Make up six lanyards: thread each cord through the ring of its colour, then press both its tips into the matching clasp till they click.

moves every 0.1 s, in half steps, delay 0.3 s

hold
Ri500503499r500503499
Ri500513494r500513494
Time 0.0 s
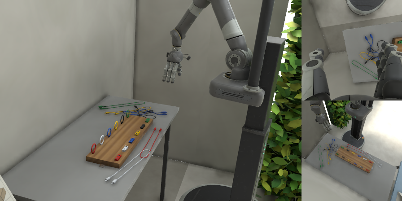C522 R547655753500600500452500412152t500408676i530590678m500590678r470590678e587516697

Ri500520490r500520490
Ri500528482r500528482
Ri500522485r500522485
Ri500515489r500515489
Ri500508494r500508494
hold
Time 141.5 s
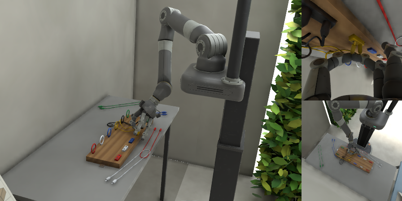C522 R486699640442575469546500411000t500490659i530591678m500508661r470591678e529554695

R502504500r500501500
R504504501
R508502502499500504500
R514500503496500507500e538520523
R517498506495500511500t500525480e547524528
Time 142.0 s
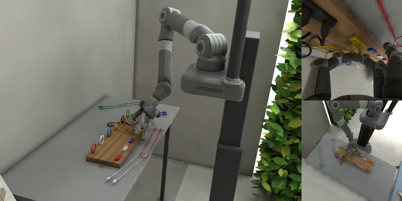C522 R486699640442575470546500411000t500490659i530594677m500508661r470594676e529554695

R519500508493500513500t500523482i500501500m500464469r500501499
R519504508492500515500t500521484i500502499m500467473r500502499
R519506508493502513500t500519486i500504498m500469476r500504498
R519508507493502511500t500517487i500505498m500472479r500505498
R515510506496500507500t500515489i500506497m500475482r500506497
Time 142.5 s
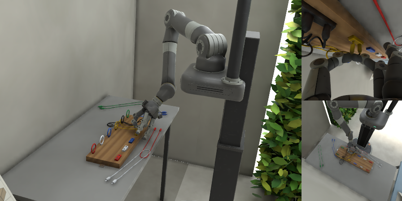C522 R488698641436570467547500412000t500490659i530595676m500508661r470594676e537558700

R508510502497500503500t500513491i500506497m500478485r500507497
Rt500511493i500507496m500481488r500507496
Rt500509494i500507496m500485491r500507496
Rt500507496i500507496m500489494r500507496
R504508501t500505497i500507496m500492496r500507495
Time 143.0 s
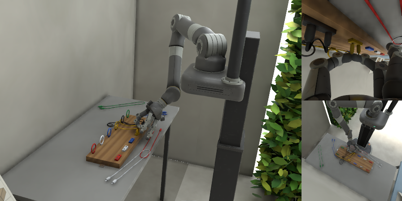C522 R491698642430562464546501411000t500489659i530601673m500508661r470601673e545564704

R504512501i500507495m500493496r500507495
R504516501i500507495r500506496
R504522501r500505496
R504526501
R502520500
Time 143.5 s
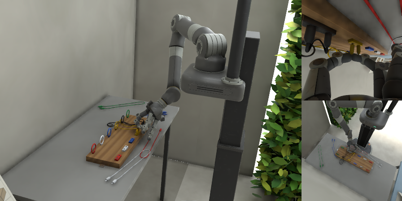C522 R491698642430562464546501411000t500488659i530612667m500508661r470612667e546564704

R501516502
R501506502m500490496
R501496502
R500488500
R500486500m500492496
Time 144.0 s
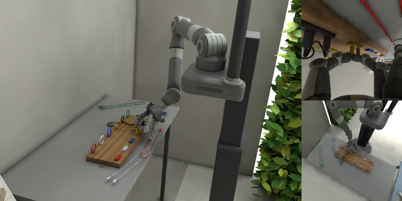C522 R491700642430561464546501411000t500488658i530616664m500509660r470616663e545566704

hold
hold
Rr500500501
Rr500499501
Ri500499500
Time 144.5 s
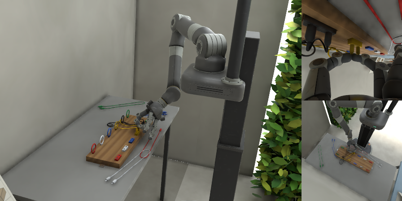C522 R491698643430562464546500411000t500488659i530616664m500508661r470617663e545563704

Rr500499500
Rt500504497i500501500m500494496r500502499
R500504500t500499498i500505497m500501497r500505496
R500506500t500492499i500507494m500508498r500507494
Rt500490499i500506494m500511499r500506495
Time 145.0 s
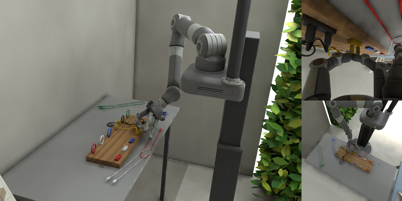C522 R491698643430562464546500411000t500488659i530615664m500508661r470615664e546563704

Rt500490500i500505496m500510500r500503497
Rt500495500m500506501r500503497
R502498500m500502500r500505496
R504492501r500505496
R507486504i500501499
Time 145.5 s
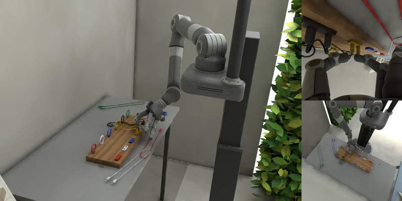C522 R491698643430562464546500411014t500480658i530620661m500518660r470620661e545564704

R511480507r500505496
R510482509
R509490514
R513496530
R523500553r500502498e532486505
